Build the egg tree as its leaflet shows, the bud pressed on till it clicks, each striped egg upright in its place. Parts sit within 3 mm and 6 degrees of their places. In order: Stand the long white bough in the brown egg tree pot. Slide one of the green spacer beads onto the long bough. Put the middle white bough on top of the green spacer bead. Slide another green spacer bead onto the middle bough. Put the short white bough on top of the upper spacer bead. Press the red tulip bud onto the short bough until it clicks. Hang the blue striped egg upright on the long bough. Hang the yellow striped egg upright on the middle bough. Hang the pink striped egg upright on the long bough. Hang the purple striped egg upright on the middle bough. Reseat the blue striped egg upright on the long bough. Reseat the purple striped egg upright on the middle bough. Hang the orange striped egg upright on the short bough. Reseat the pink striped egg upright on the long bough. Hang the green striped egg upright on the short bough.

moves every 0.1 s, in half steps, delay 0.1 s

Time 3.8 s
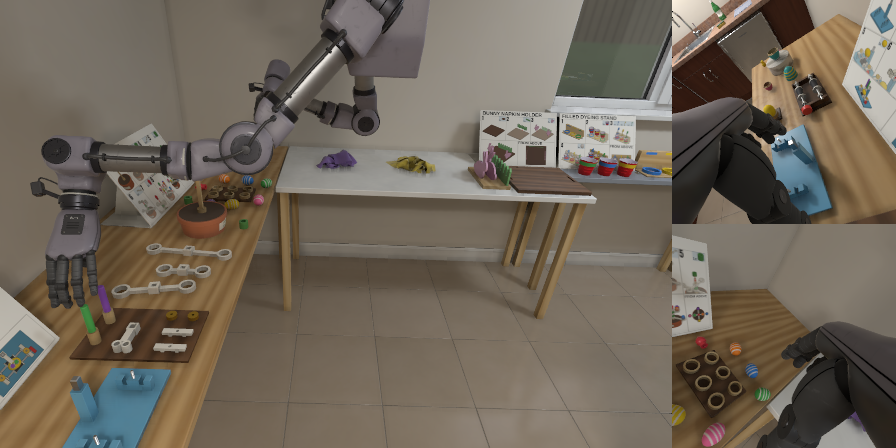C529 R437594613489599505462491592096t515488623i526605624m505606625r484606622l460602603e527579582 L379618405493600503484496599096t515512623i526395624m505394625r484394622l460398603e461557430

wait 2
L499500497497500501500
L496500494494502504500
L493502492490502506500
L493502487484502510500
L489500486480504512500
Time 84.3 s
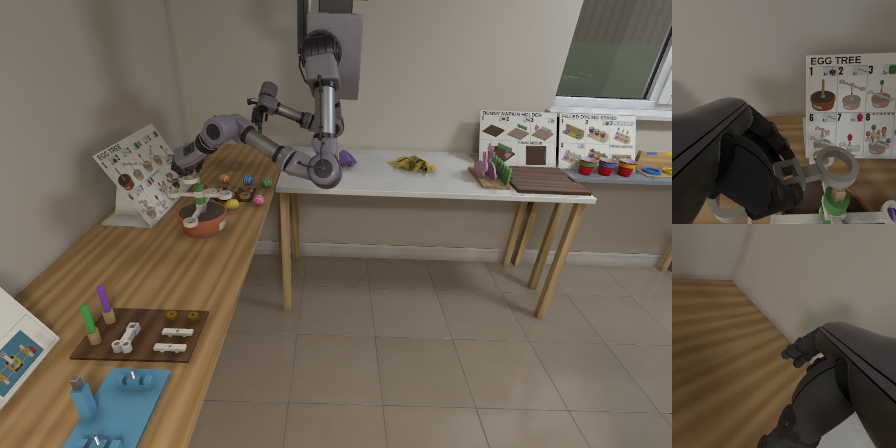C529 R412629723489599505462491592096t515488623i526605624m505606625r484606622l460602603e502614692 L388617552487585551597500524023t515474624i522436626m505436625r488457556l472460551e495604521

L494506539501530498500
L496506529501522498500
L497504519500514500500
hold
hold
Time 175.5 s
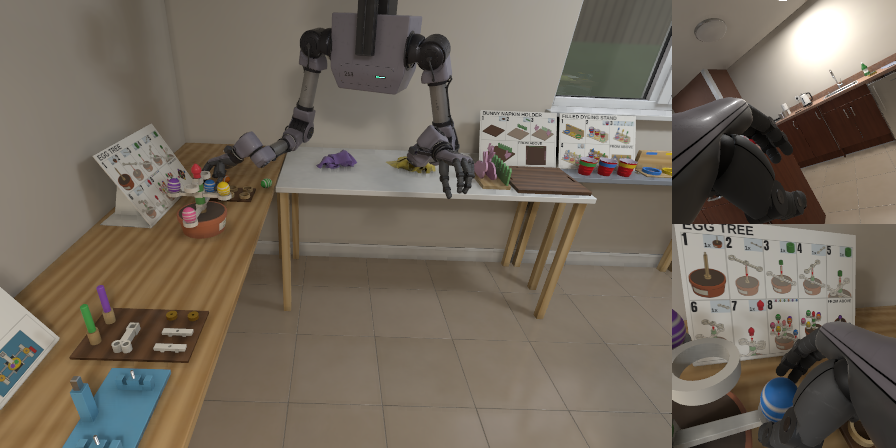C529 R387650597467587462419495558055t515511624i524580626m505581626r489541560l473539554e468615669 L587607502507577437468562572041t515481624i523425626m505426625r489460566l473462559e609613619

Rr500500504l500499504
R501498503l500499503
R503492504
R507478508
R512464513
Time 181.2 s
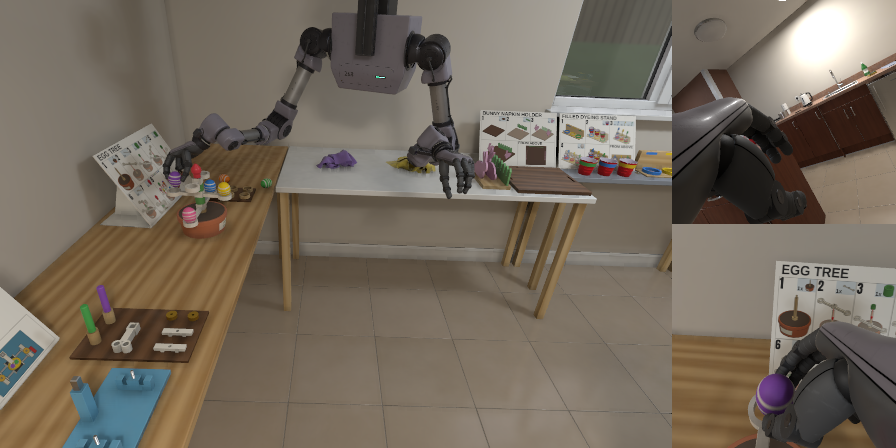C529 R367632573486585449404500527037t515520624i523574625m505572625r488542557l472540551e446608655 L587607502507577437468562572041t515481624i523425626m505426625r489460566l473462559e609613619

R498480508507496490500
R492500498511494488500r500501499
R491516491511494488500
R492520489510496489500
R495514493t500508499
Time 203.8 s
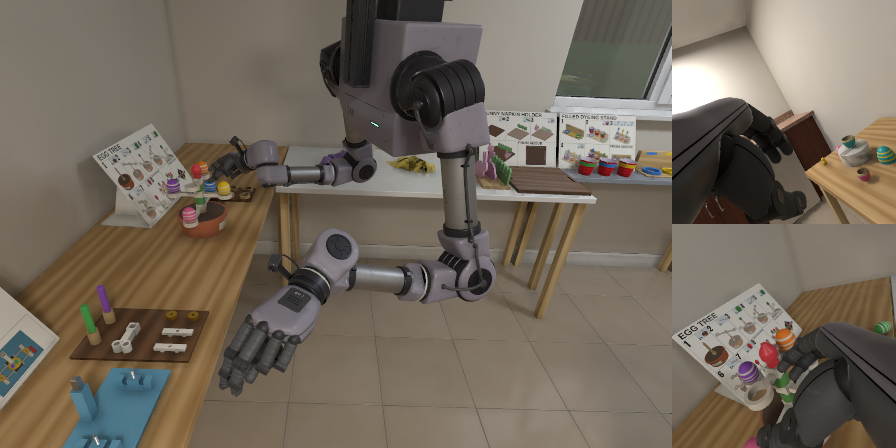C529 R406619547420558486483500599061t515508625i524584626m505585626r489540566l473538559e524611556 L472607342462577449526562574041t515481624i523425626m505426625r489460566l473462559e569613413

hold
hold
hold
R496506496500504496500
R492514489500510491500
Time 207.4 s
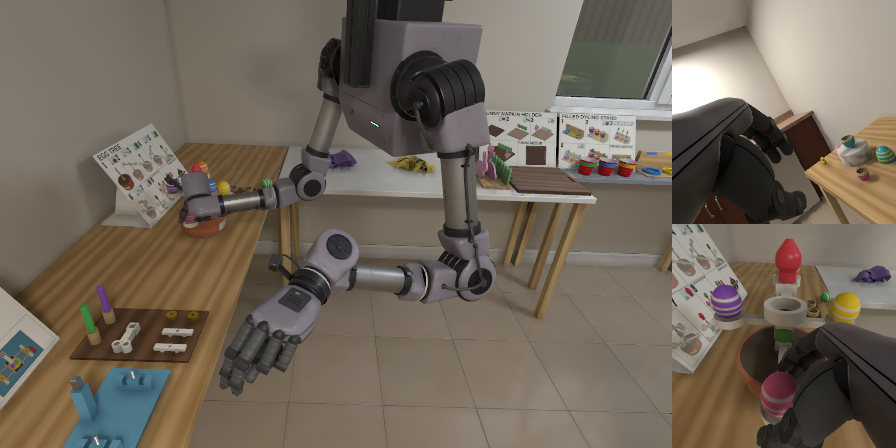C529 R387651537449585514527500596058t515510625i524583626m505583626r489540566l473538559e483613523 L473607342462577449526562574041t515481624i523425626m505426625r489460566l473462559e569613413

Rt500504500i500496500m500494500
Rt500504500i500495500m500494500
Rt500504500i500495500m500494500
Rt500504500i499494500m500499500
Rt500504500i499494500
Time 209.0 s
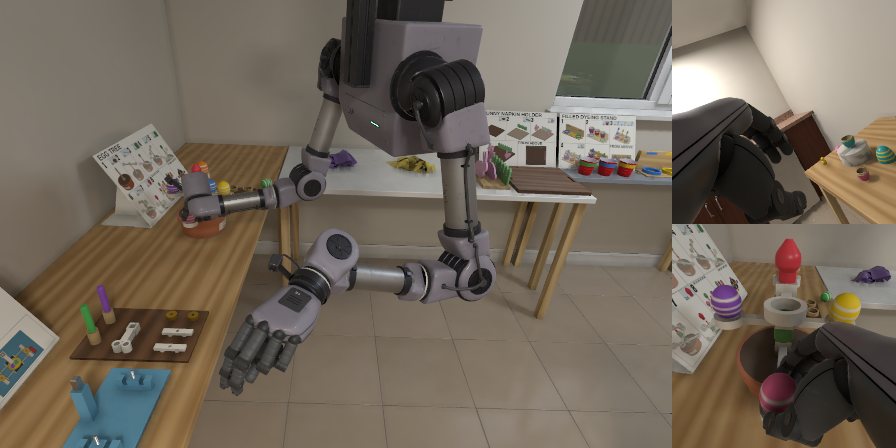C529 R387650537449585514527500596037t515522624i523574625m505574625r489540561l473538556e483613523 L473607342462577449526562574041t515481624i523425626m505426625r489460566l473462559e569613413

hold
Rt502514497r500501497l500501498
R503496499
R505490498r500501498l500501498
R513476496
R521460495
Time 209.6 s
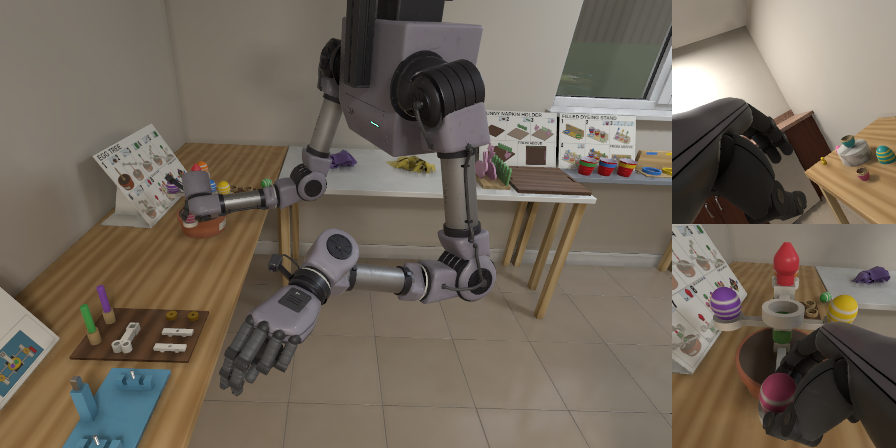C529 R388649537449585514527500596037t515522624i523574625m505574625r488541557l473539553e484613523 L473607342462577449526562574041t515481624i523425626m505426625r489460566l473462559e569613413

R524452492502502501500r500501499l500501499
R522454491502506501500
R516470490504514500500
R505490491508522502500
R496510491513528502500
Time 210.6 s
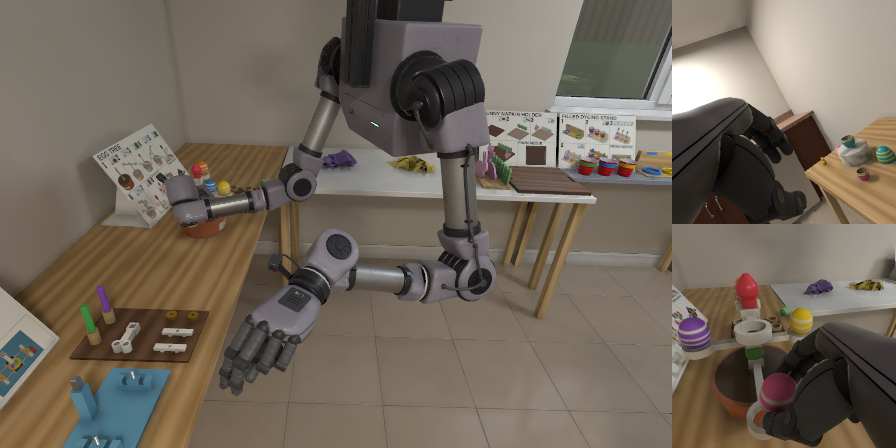C529 R391644534455580539554490583037t515522624i523574625m505574625r488542556l472540551e477610514 L472607342462577449526562574041t515481624i523425626m505426625r489460566l473462559e569613413

hold
hold
R494502504495500502500
R487506509490500502500
R482510513490500502500
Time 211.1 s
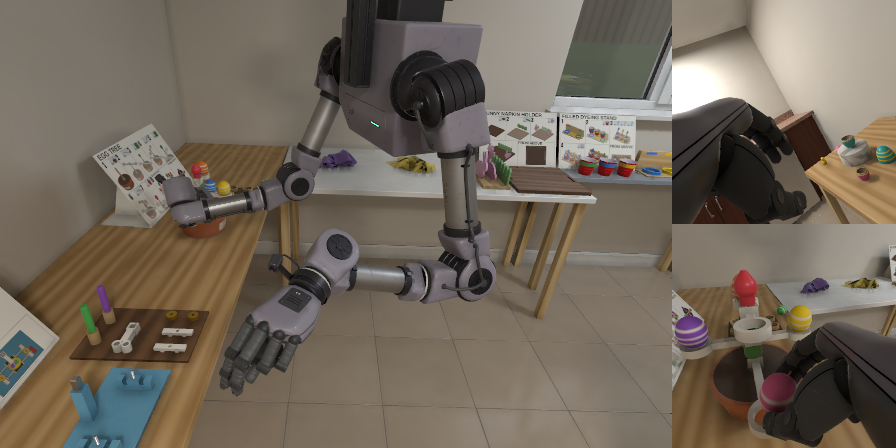C529 R390644534456581539556491582037t515522624i523574625m505574625r488542556l472540551e475609514 L473607342462577449526562574041t515481624i523425626m505426625r489460566l473462559e569613413

R483516512489498504500
R487520507
R496518504497500501500
R497512501
R498508499
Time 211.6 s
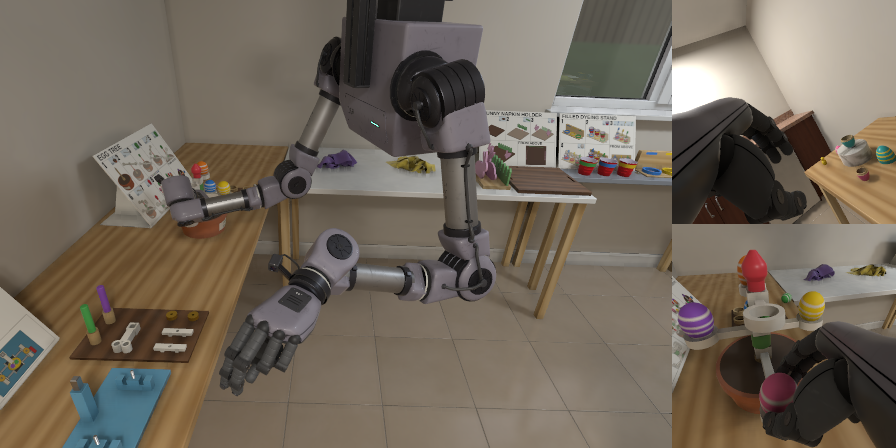C529 R387649536454582533556497583037t515522624i523574625m505574625r488542556l472540551e473609517 L473607342462577449526562574041t515481624i523425626m505426625r489460566l473462559e569613413

hold
R501502498
hold
hold
R500500500t501513497i499492499m500495499r500501500l500500499
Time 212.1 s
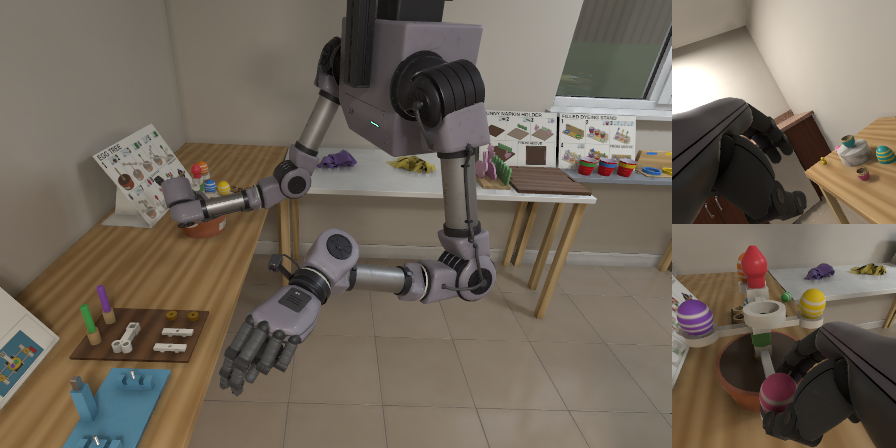C529 R387650536454582533556497583037t515522624i523574625m505574625r488542556l472540551e473608516 L473607342462577449526562574041t515481624i523425626m505426625r489460566l473462559e569613413

Rt501510498i500494499m500496499
Rt501507498i500495499m500497499
Rt501506499i500496500r500500501l500500501
Rt501505499m500498500r500499502l500500502
Rt501504500i500497500m500499500
Rt500501500i500499500m500499500r500500499l500500499
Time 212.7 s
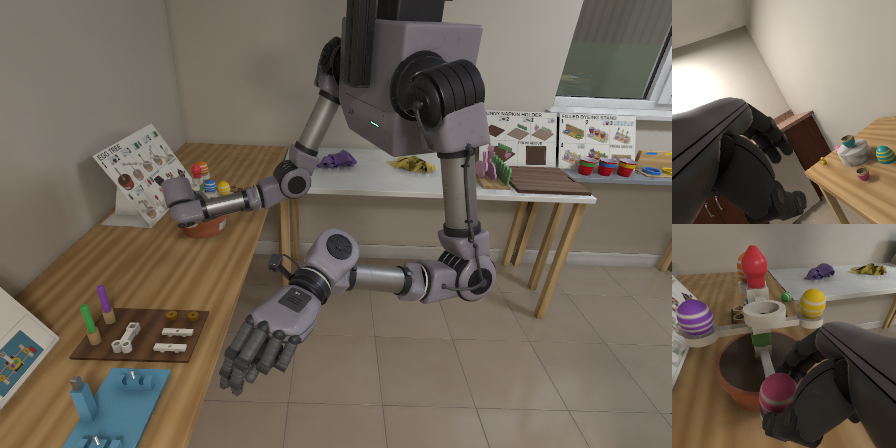C529 R387650536454582533556497583038t515521624i523574626m505575625r488542557l472540552e473608516 L473607342462577449526562574041t515481624i523425626m505426625r489460566l473462559e569613413

Rt499500500i500500499m500500499
Rm500501500
Rt500499500i500501500m500501500
Ri500501500m500501500
Rt501497500i500503500m500503500
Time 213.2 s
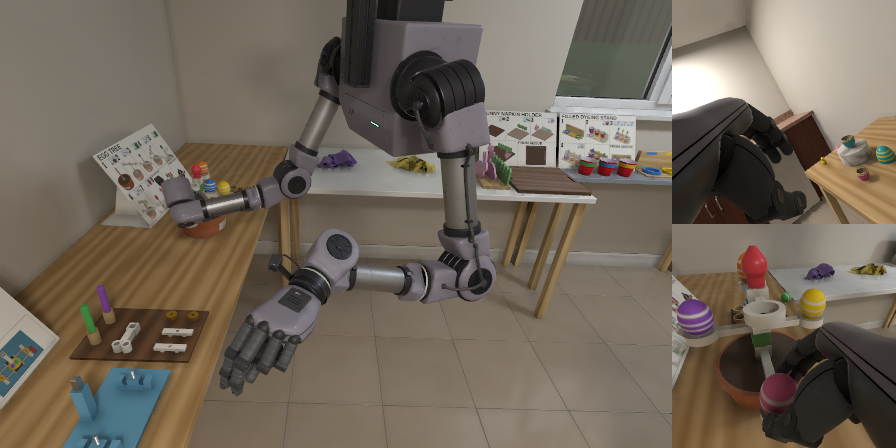C529 R387650536454582533556497583041t515520624i523576625m505576625r488543556l472540551e473608516 L473607342462577449526562574041t515481624i523425626m505426625r489460566l473462559e569613413

Rt500493500i501506500m500506500r500499503l500499502
Rt500493500r500499505l501498505
Rr500499505l501498507
Rr500499505l500499505
Rt500499500r500499505l500500504
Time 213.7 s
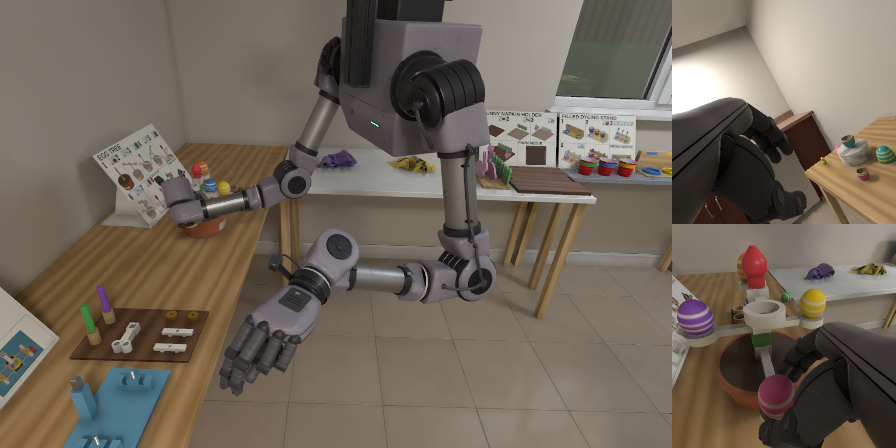C529 R387650536454582533556497583054t515513624i524582625m505582625r488541561l473538557e473608516 L473607342462577449526562574041t515481624i523425626m505426625r489460566l473462559e569613413

Rr500499504
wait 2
Rt500504500i500497500m500496500
Rt500505500i500495500m500495500
Rm500495500
Rt500504500i500495500m500495500
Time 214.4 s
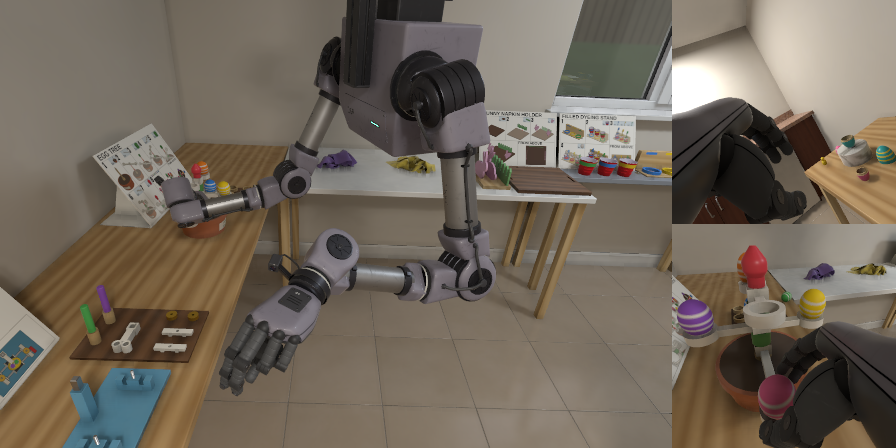C529 R387650536454582533556497583049t515515625i523579625m505579625r489540566l473538559e473608516 L473607342462577449526562574041t515481624i523425626m505426625r489460566l473462559e569613413

Rt500504500i500495500m500495500
Rt500504500i500495500m500495500
Rt500504500i500495500m500499500
Rt500501500i500501500m500501500
Rt500504499i500498499m500497499
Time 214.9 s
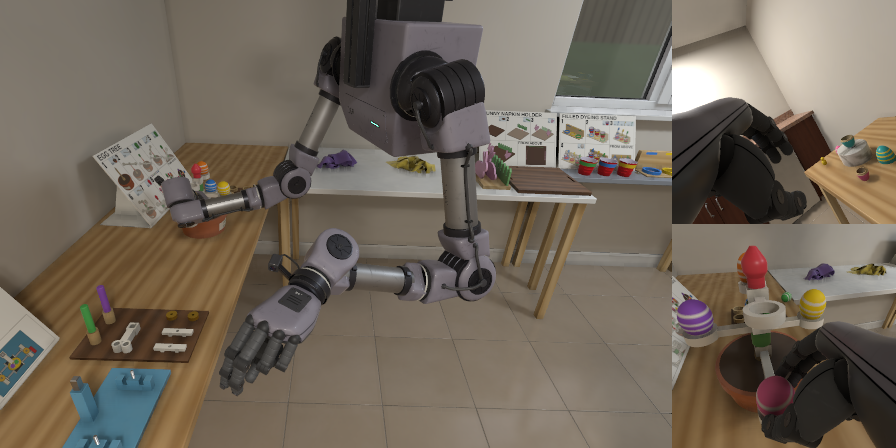C529 R387650536454582533556497583039t515520625i523573626m505573626r489540566l473538559e473608516 L473607342462577449526562574041t515481624i523425626m505426625r489460566l473462559e569613413

Rt500505499i500497499m500496499r500500497l500500497
Rt500505499i500495499
Rr500500497
Rr500500497l500500498
Rt501505499l500500498
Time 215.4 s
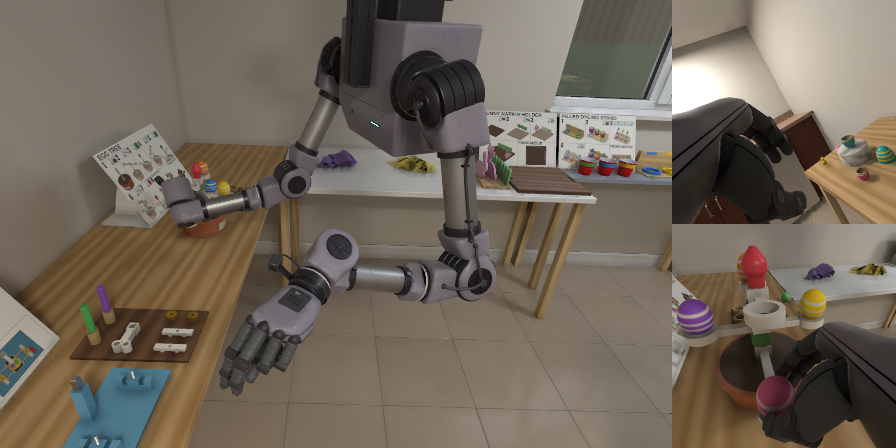C529 R387650536454582533556497583037t515521624i523573625m505573625r489540562l473538556e473608516 L473607342462577449526562574041t515481624i523425626m505426625r489460566l473462559e569613413

Rr500501498
R502502501499500502500
R502502501498500508500r500501498l500501499
R504502500500500513500
R506504501500500518500
R506504501498500517500
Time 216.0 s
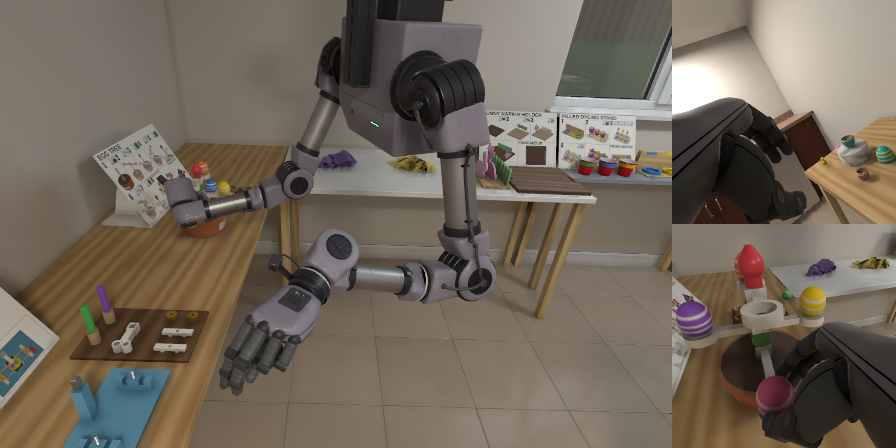C529 R387650537450580533556501583037t515520624i523573625m505573625r488542559l473539554e475609517 L472607342462577449526562574041t515481624i523425626m505426625r489460566l473462559e569613413

R506504501499500515500
R504504502499500511500
hold
hold
hold
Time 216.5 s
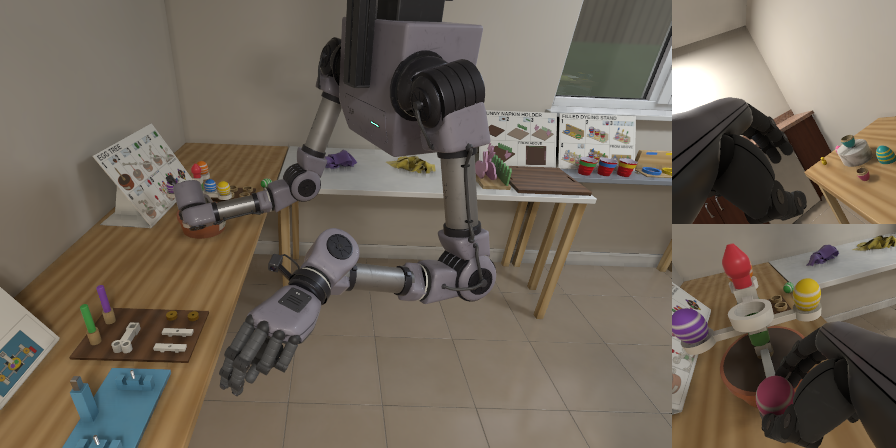C529 R388650537441574532555508583037t515520624i523573625m505572625r488542559l473539554e480611518 L473607342462577449526562574041t515481624i523425626m505426625r489460566l473462559e569613413

hold
Rt500503500i500499500m500499500
Rt500501500i500501500m500501500
Rt500499500
Ri500501500m500501500
Rt500499500i500501500m500501500
Rt500499500i500502500m500502500
Rt500495500i500505500m500505500
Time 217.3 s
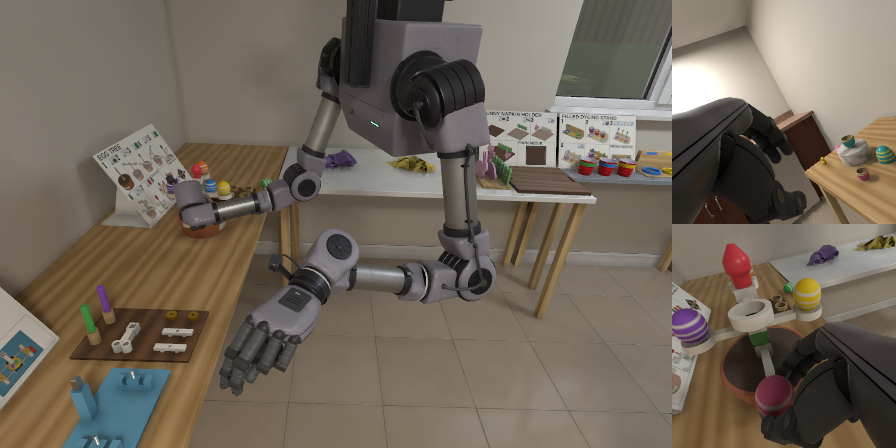C529 R388651537441574532555508583041t515518624i523574625m505574625r488542559l473539554e479611518 L473607342462577449526562574041t515481624i523425626m505426625r489460566l473462559e569613413

Rt500493500i501506500m500508500r500499504l500499503
Rt500495500r500499505l500499504
Ri500503500r500499505l500499504
Rr500500504l500500503
hold
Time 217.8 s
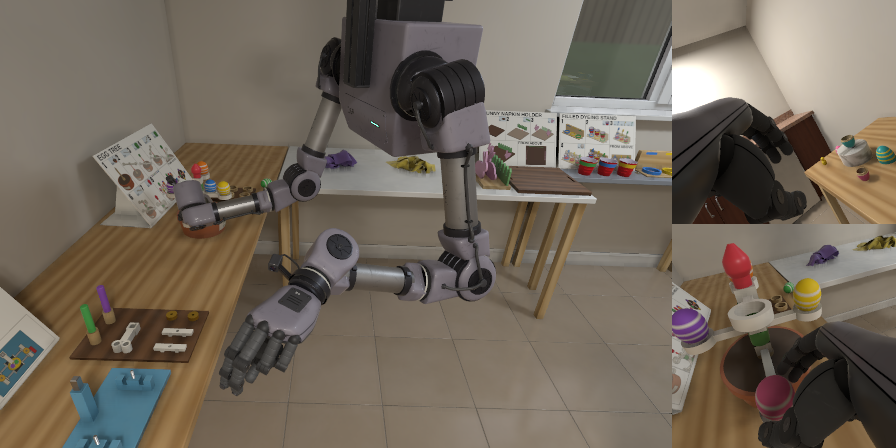C529 R388651537441574532555508583054t515512624i524581625m505582625r489540564l473538558e479611518 L473607342462577449526562574041t515481624i523425626m505426625r489460566l473462559e569613413

hold
hold
R504494497
R510486494
R519476489
R523464485503498499500t500499500i500502500m500501500
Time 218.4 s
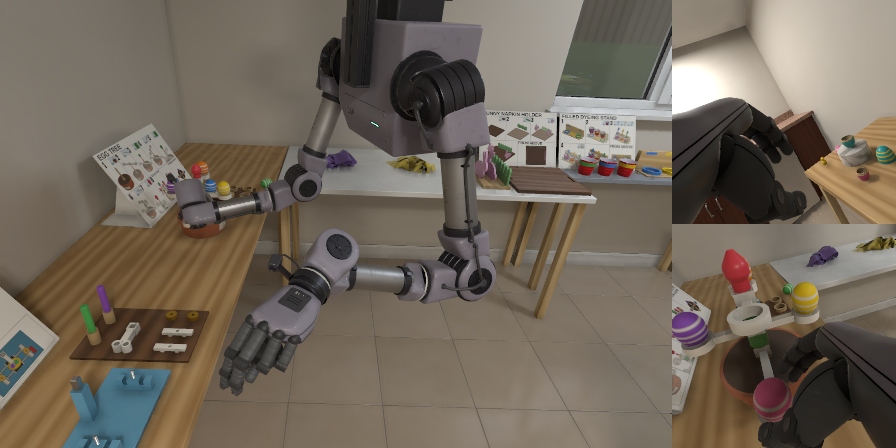C529 R389648536441574532555508583055t515512624i524581625m505582625r489541566l473538559e480612518 L472607342462577449526562574041t515481624i523425626m505426625r489460566l473462559e569613413

R518458482504494496500t500497500i500503500m500503500
R508458484506488492500
R490464488510482489500
R478472491512476486500
R468478493514472482500
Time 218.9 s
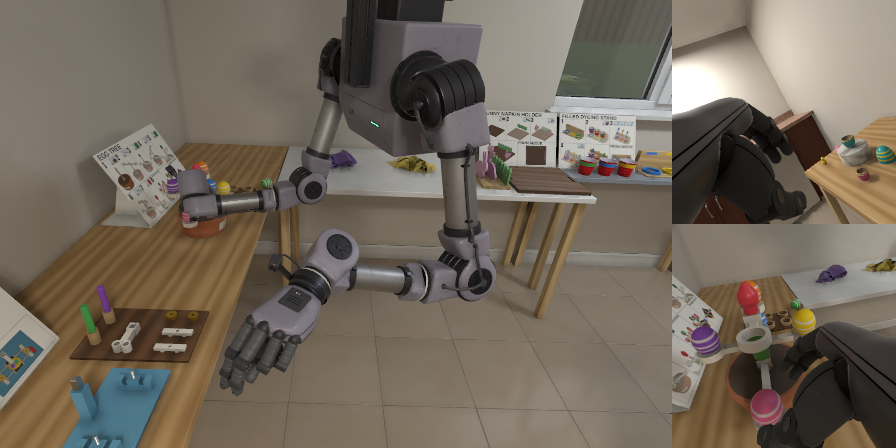C529 R391638532443576530546499589060t515509624i524584625m505585625r489541566l473538559e484612515 L473607342462577449526562574041t515481624i523425626m505426625r489460566l473462559e569613413

R466480496515472483500
R466482496515472483500
R468484497514470482500
R469486500514470482500
R470486503514470482500
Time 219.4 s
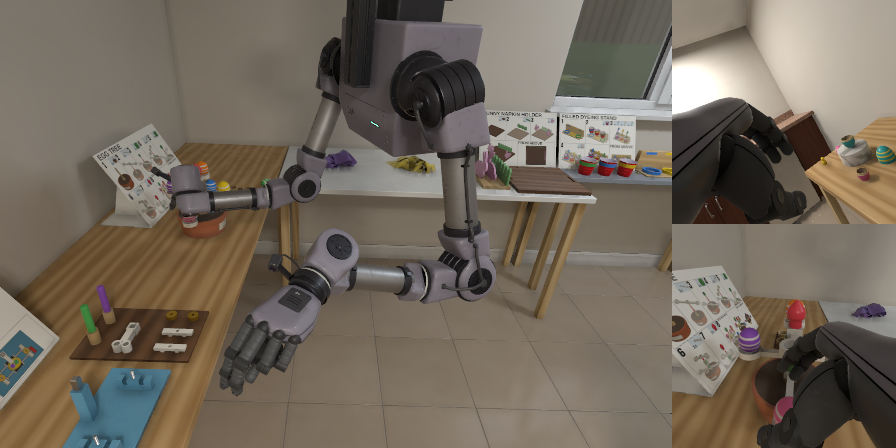C529 R382634531449582526519481596060t515509624i524584625m505585625r489541566l473538559e480611515 L473607342462577449526562574041t515481624i523425626m505426625r489460566l473462559e569613413

R471488503514470482500
R472488502515470483500
R476490503515470483500
R477492506514470482500
R478492509514472482500
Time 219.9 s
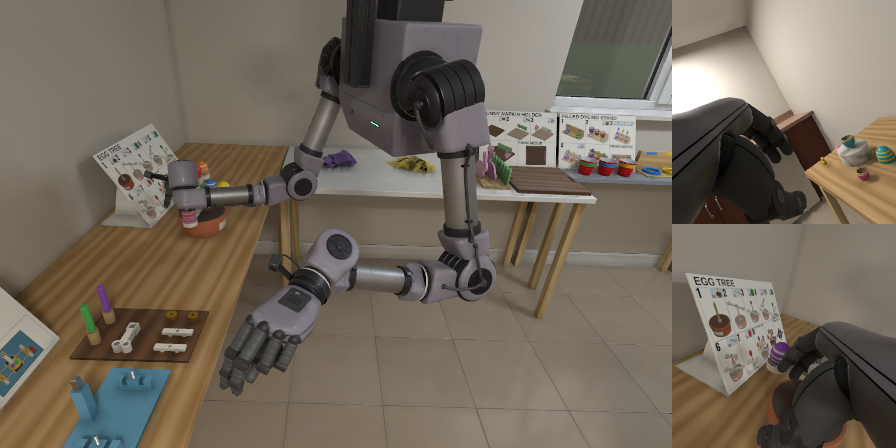C529 R375631531456587525488467594060t515509624i524584625m505585625r489541566l473538559e477610518 L473607342462577449526562574041t515481624i523425626m505426625r489460566l473462559e569613413

R478492507514472482500
R478492509515470483500
R481494511515470483500
R483496512514470480500
R485496512514470482500
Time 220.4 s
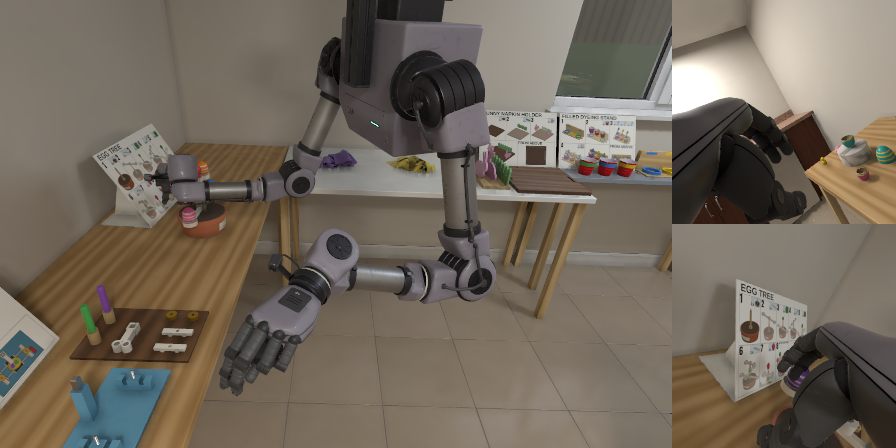C529 R370629534465590526458460582060t515509624i524584625m505585625r489541566l473538559e475610522 L473607342462577449526562574041t515481624i523425626m505426625r489460566l473462559e569613413

R484496514514470482500
R486496515514470482500
R487494516514470482500
R489496517515472483500
R491498518515472483500
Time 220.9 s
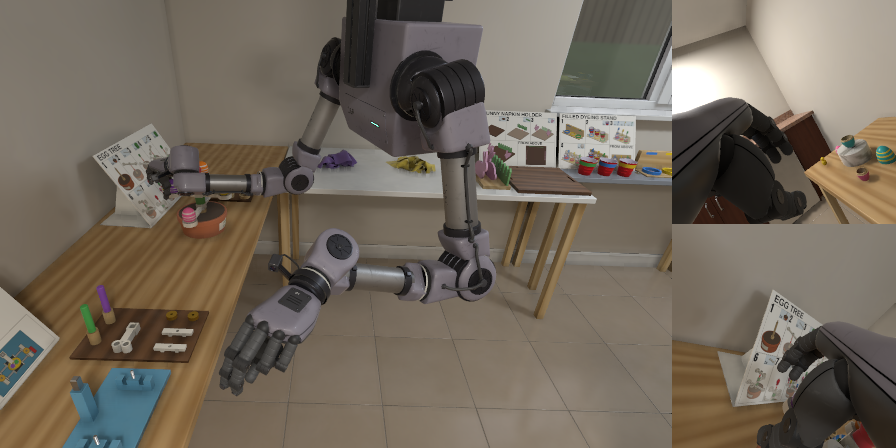C529 R366628538473592529431460561060t515509624i524584625m505585625r489541566l473538559e474610529 L473607342462577449526562574041t515481624i523425626m505426625r489460566l473462559e569613413

R493496519514470482500
R494496521514470482500
R495498524514470482500
R496498525514470480500
R498496526514472480500
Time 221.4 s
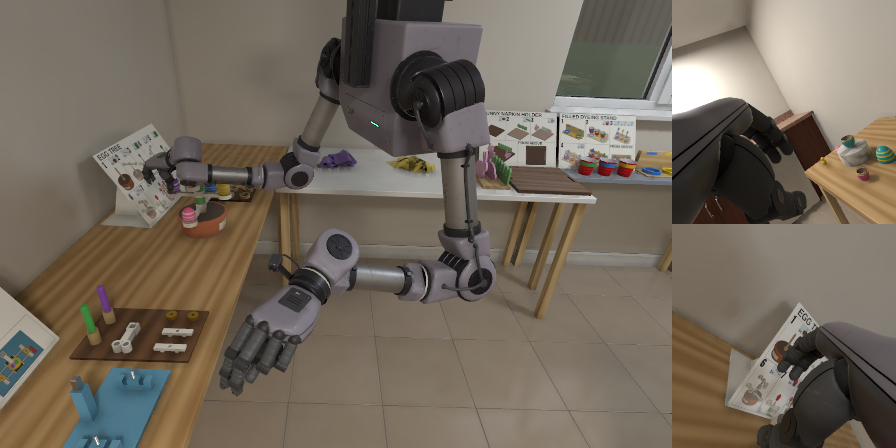C529 R365628544479591535412467534060t515509624i524584625m505585625r489541566l473538559e474610537 L473607342462577449526562574041t515481624i523425626m505426625r489460566l473462559e569613413

R498496526514472482500
R500498527514470482500
R503496529516470481500
R503496529514472482500
R504496531514470482500
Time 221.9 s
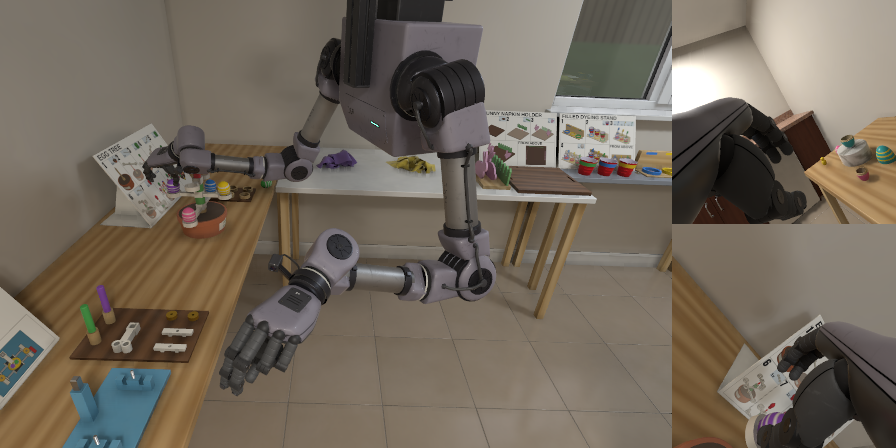C529 R365627551484589543402480505060t515509624i524584625m505585625r489541566l473538559e473608547 L473607342462577449526562574041t515481624i523425626m505426625r489460566l473462559e569613413

R505496534514470482500
R508496533514472482500
R508494529513476484500
R506496523509482487500
R505498516506488492500
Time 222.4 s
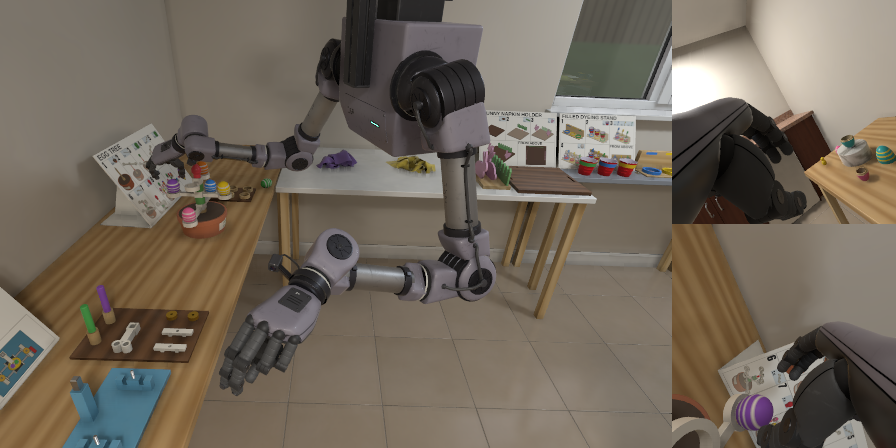C529 R367625560486585550402497479060t515509624i524584625m505585625r489541566l473538559e473604560 L473607342462577449526562574041t515481624i523425626m505426625r489460566l473462559e569613413

R501498507502494496500
hold
hold
R500500500500500500500
R502502501t500501500i500499500m500499500
R499514502
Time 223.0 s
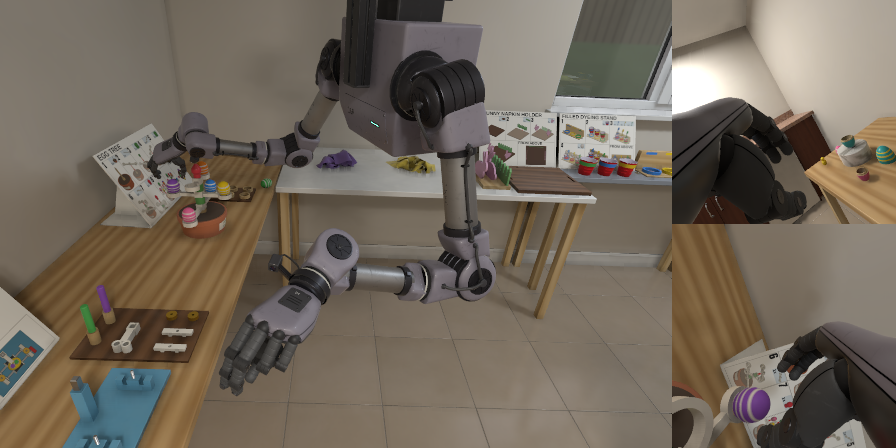C529 R367625561487585551403500475060t515509624i524584625m505585625r489541566l473538559e473603563 L473607342462577449526562574041t515481624i523425626m505426625r489460566l473462559e569613413

R497528505
R495542511m500499500
R495548515
R494546517
R495534518
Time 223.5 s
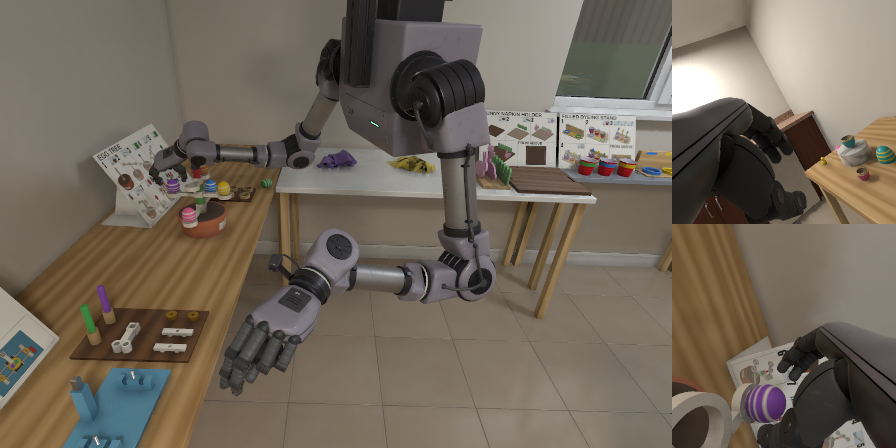C529 R366633563487585551403500475058t515510624i524583625m505584625r489541566l473538559e474603562 L473607342462577449526562574041t515481624i523425626m505426625r489460566l473462559e569613413

R497524514
R498514508
R498506504
hold
R500500500
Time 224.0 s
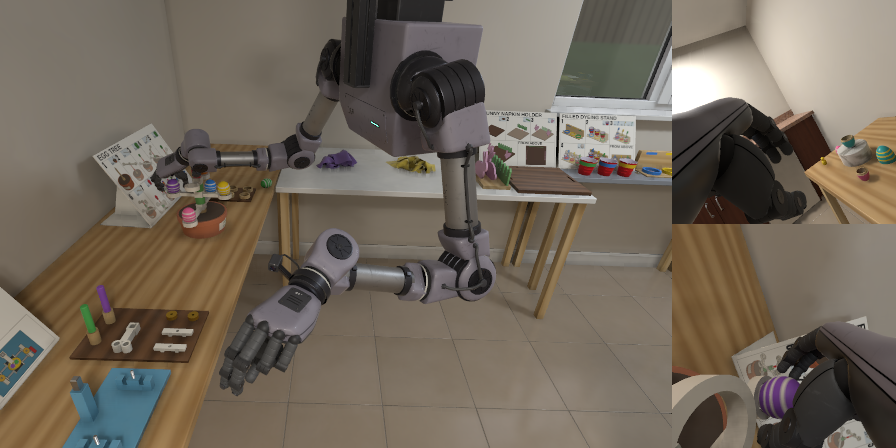C529 R365639566487585551403500475058t515510624i524583625m505583625r489541566l473538559e474603563 L473607342462577449526562574041t515481624i523425626m505426625r489460566l473462559e569613413

hold
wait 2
Rt500504500i500496500m500496500
Rt500505500i499495500m500495500
Rt500505500i500495500m500495500
Rt500504500i500495500m500495500
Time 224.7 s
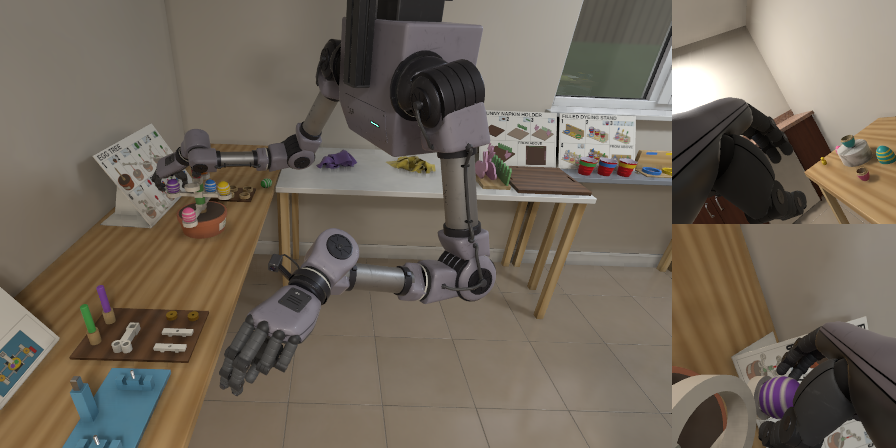C529 R365639566487585551403500475051t515514624i523579625m505579625r489541566l473538559e474604563 L473607342462577449526562574041t515481624i523425626m505426625r489460566l473462559e569613413

Rt500504500i500495500m500495500
Rt500504500i500496500m500495500
Rt500504500i500496500m500495500
Rt500504500i500496500m500500499
Rt500504500i500499500m500501500
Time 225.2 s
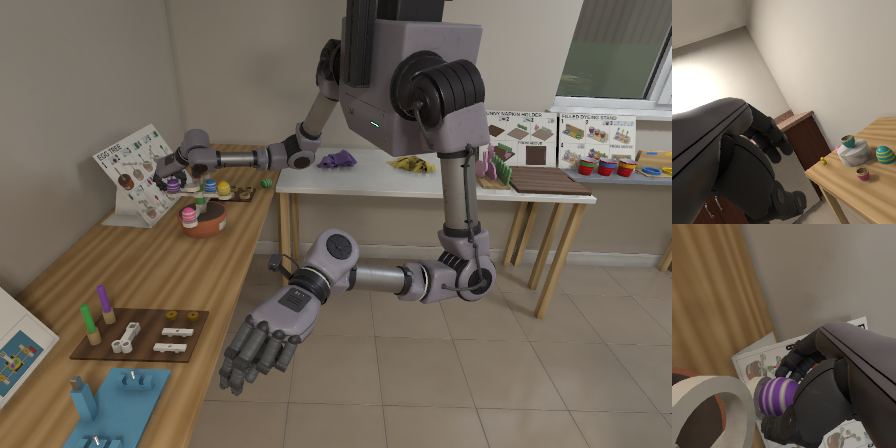C529 R365639566487585551403500475040t515519624i523573625m505573626r489541566l473538559e474604562 L472607342462577449526562574041t515481624i523425626m505426625r489460566l473462559e569613413

Rm500497500
Ri500498499m500495499r500500497l500500498
Ri500498500
Rt500504499i500497500r500500497l500500497
Rm500496500r500500498
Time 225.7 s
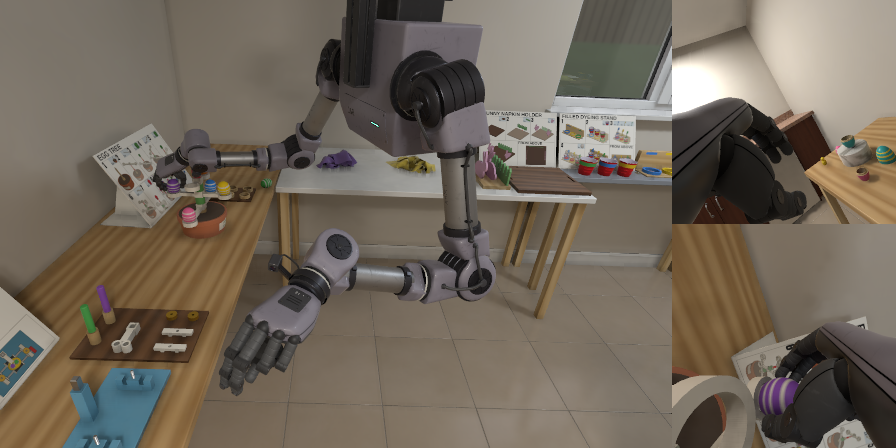C529 R365639566487585551403500475039t515520625i523573625m505573625r489541563l473538557e474604562 L472607342462577449526562574041t515481624i523425626m505426625r489460566l473462559e569613413

Rr500500498l500501498
hold
hold
R502500501499500497500
hold
R502498501497500496500t501505500m500496499r500501499l500500499
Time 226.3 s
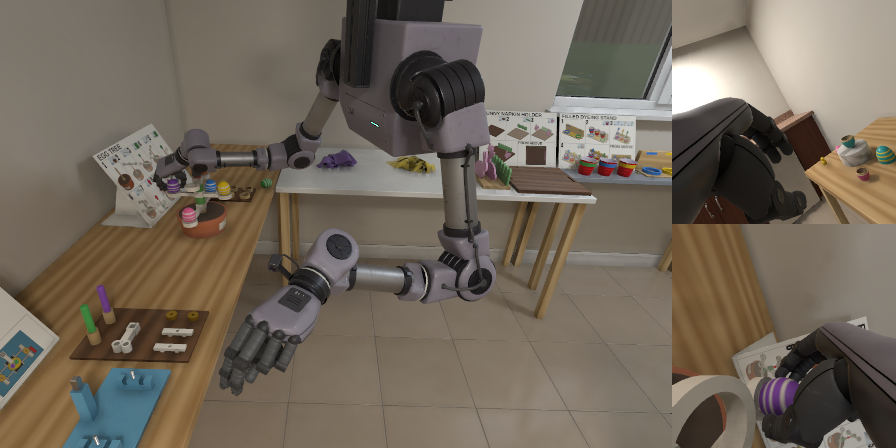C529 R365639566487585551403500475038t515520624i523573625m505573626r489541561l473539555e474603563 L472607342462577449526562574041t515481624i523425626m505426625r489460566l473462559e569613413

R502498501498500495500
R501500503498500495500t501505499i500497499
R502500501497500496500t500505499m500495498r500500499
Rl500500499
R500500500499500497500
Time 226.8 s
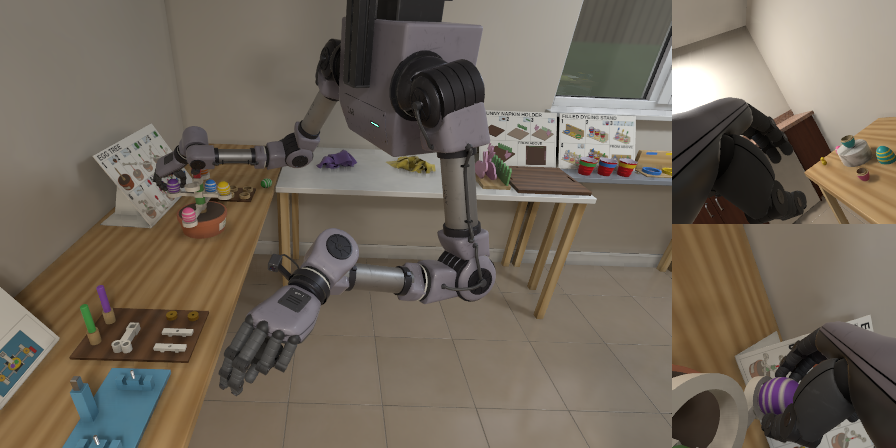C529 R365639567490586549403503475038t516520624i523573625m505573626r488542560l473539554e473603563 L472607342462577449526562574041t515481624i523425626m505426625r489460566l473462559e569613413

hold
hold
R502500501498500499500
R502500501496500498500
R500502500494500499500
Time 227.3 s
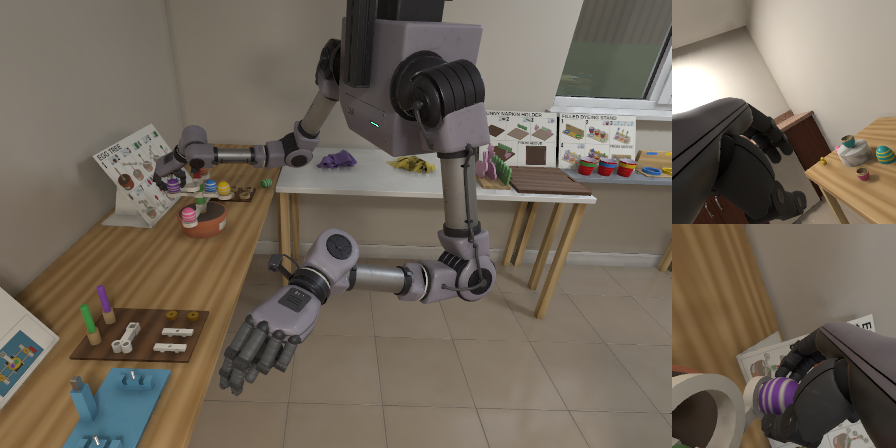C529 R365639567491587549403504475038t515520624i523573625m505573625r488541559l473539553e472602563 L472607342462577449526562574041t515481624i523425626m505426625r489460566l473462559e569613413

R500502500492500498500
R502502501493500496500
R501500503495500497500
R500502500
R500502500498500499500
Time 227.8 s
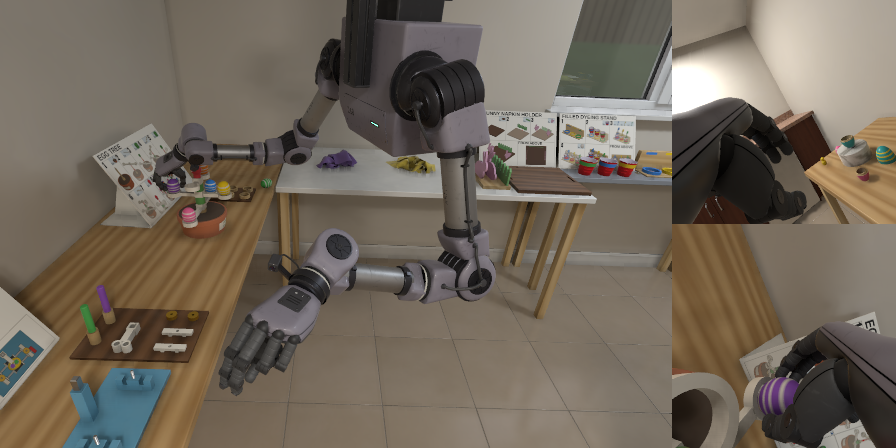C529 R365639567493590544403505474038t515520624i523573625m505573625r488541559l473539553e471601565 L472607342462577449526562574041t515481624i523425626m505426625r489460566l473462559e569613413

R501502498
hold
hold
hold
Rt500503500i500499500m500498500
Rt501500500i500500501m500499500
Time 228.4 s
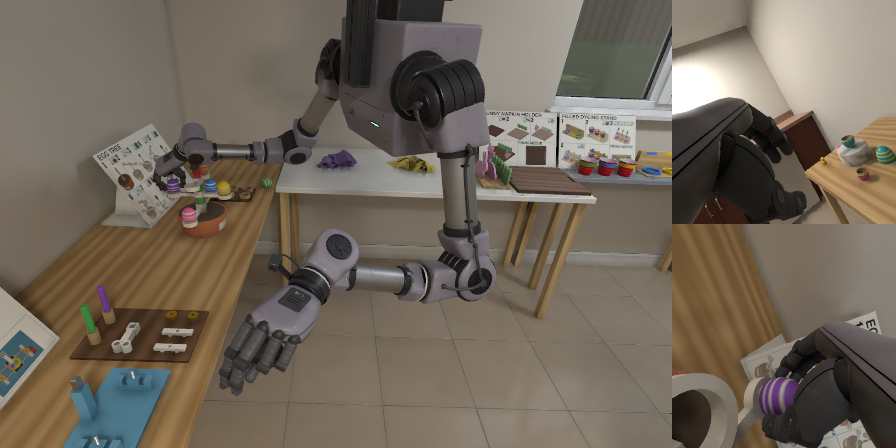C529 R365639566493590543403505474038t515520624i523573625m505573625r488541559l473539553e471601565 L472607342462577449526562574041t515481624i523425626m505426625r489460566l473462559e569613413

Rt500499500i500501500m500501500
hold
Rt500499500i500501500m500501500
Rt500498500i500502500m500501500
Rt500495500i500505500m500505500
Rt500493500i501506500m500508500r500499503l500499503
Rt500495500m500506500r500499505l500499504
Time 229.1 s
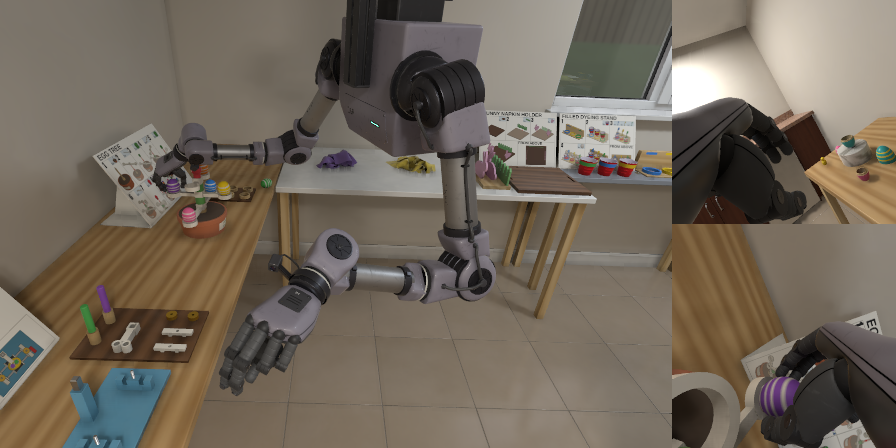C529 R365639566493590543403505474045t515517624i523577625m505577626r488541559l473539553e471601565 L473607342462577449526562574041t515481624i523425626m505426625r489460566l473462559e569613413

Rm500502500r500499505l500499505
Ri500501500r500500504
Rr500500502
Rl500500501
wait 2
R501494498
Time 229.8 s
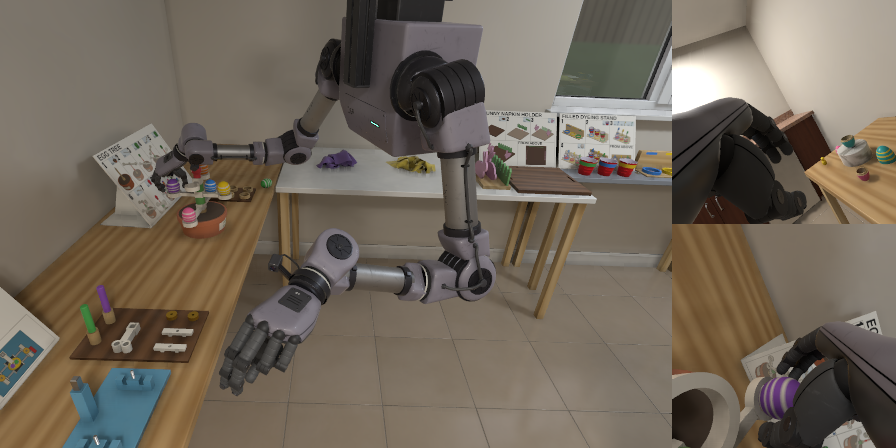C529 R365639566493590543403505474055t515512624i524581625m505582626r489540566l473537559e471601565 L473607342462577449526562574041t515481624i523425626m505426625r489460566l473462559e569613413

R501484494
R503470486
R506458479t500499500i500502500m500501500
R515450465t500497500i500504500m500503500
R526446453502500501500
